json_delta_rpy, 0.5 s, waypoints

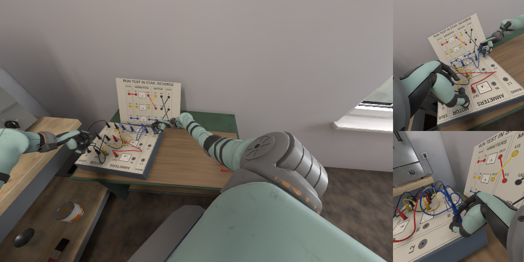R 594 -269 106, 9 88 -46, 100 -8 4, 1, tips 16 28 90, 16 47 92, 5 37 53. L 584 3 239, -26 -27 -93, -72 69 0, 11, tips 14 -22 90, 14 -57 92, 6 -36 62. Base. Head -46 46. Camera 87 -59 699, 42 -50 -75, -72 -69 5

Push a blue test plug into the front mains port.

{"right": {"position": {"x": -1.1, "y": -0.2, "z": -4.1}, "rotation": {"roll": -0.1, "pitch": 0.3, "yaw": 0.0}, "grip": 0.00, "thumb": {"thumb_x": 2.0, "thumb_y": 18.3, "thumb_z": -10.2}, "index": {"index_x": 3.7, "index_y": -18.1, "index_z": -13.1}, "middle": {"middle_x": 0.0, "middle_y": -0.5, "middle_z": 0.7}}, "left": {"position": {"x": 0.1, "y": -0.2, "z": -0.1}, "thumb": {"thumb_x": 0.4, "thumb_y": 0.4, "thumb_z": -0.3}, "index": {"index_x": -0.4, "index_y": 0.1, "index_z": 0.0}, "middle": {"middle_x": 0.0, "middle_y": 0.0, "middle_z": 0.1}}, "base": {"forward": -0.1, "left": -0.1, "turn_left": 0.0}, "head": {"pan": 0.1, "tilt": 0.0}}
